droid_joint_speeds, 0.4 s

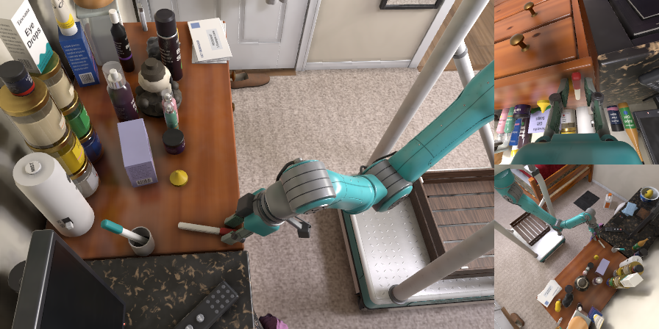R joints -27 38 100 -18 -111 30, 956 260 1006, 52 -6 -85, 22 97 7, 27. Camera 986 561 1757, -9 -52 -85, -100 8 5

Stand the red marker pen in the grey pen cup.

[0.00, 0.00, -0.01, 0.00, 0.00, 0.00, 0.88]
